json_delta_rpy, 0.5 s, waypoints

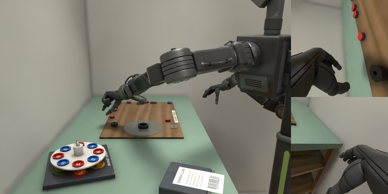R 430 -146 13, 20 29 -93, 98 -5 20, 81, tips 13 -10 103, 18 89 104, 3 90 105, -11 90 102, -24 88 86. L 478 543 83, 23 60 -77, -97 16 -16, 20, tips 12 -17 104, 13 -62 105, 5 -37 63, -8 -34 55, -18 -32 50. Base. Camera -411 1044 430, 75 -61 -27, -63 -77 -1

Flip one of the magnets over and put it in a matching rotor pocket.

{"right": {"position": {"x": -0.1, "y": 0.0, "z": 0.1}}, "left": {"position": {"x": 68.7, "y": -73.5, "z": -22.6}, "rotation": {"roll": 12.0, "pitch": 6.4, "yaw": -22.8}, "thumb": {"thumb_x": -0.2, "thumb_y": 0.3, "thumb_z": 0.0}, "index": {"index_x": -0.2, "index_y": 0.0, "index_z": 0.0}, "middle": {"middle_x": 0.0, "middle_y": 0.0, "middle_z": 0.1}, "little": {"little_x": 0.2, "little_y": 0.1, "little_z": 0.0}}}
